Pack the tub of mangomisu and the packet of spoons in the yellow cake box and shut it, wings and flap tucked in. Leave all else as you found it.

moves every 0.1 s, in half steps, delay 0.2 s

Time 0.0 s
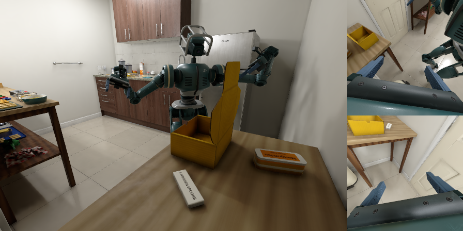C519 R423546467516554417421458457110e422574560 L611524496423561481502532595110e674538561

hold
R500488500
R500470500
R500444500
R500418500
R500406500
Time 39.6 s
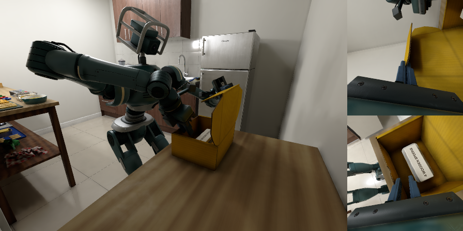C519 R516563376541583539569500427020e420502358 L551527387490476403540588474002e568567509

hold
hold
L499498498
hold
L500498497499498498500
L502498499
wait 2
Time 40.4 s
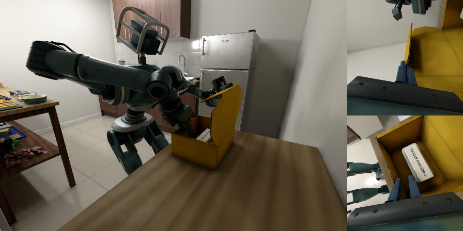C519 R516562376541583539569500427020e420502358 L551527387490476403540588474002e569566509

hold
L500496500508498512500e492512491
L496492501517498525500
L494490502519500531500
L498492501520500533518
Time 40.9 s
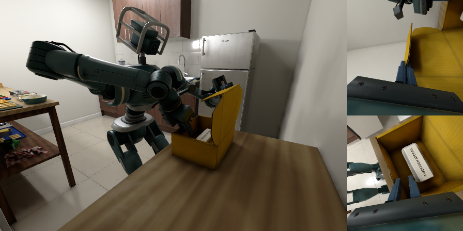C519 R516563376541583539569500427020e420502358 L551527387491478403537590476002e568567508

L498490501520498533500
L497490500522498531529
L499492498522500531500
R500498500 L500488500520500533515
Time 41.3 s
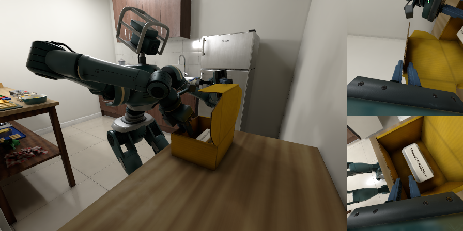C519 R516563377541583539569500427020e420502358 L550524387495493400511599493019e568566505

R497492497 L500490500520500533500
R493484492 L503488503522500531500
R491474487 L509488511522500531500
R489468481500500500514 L520490523522500531500
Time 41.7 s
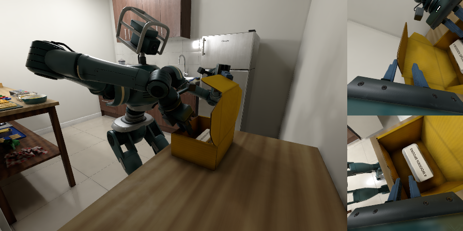C519 R515561376541583539569500427020e420502359 L550522387495508400487599508038e569561501

R487464476 L534490542520500533500
R485464473 L541492557522498531496
R481466469500502500500 L532498552522494528500
R479468460500504500500 L517504538521488527500
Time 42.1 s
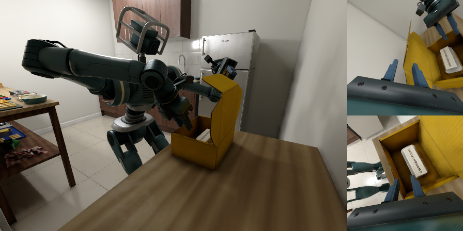C519 R513555372541583539569500427034e417501359 L555520394491521403464590523038e572556503

R474472451500504500500 L508506530521486524500
R474472449500504500500 L508508530521486524500
R474470449498504501500 L508508530522486526500
R477470449500506503500 L506508529522486526500
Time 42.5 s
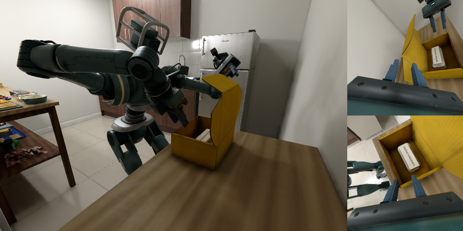C519 R508548363542583538567500426034e413501360 L559520402493535407444576533034e574551508

R484470448500506500500 L506508529522486526500
R493468446500506500500 L507508526522486526500
R504466446500508500500e521496497 L508508522521484524500
R514466446500510500500 L511508519521484524500
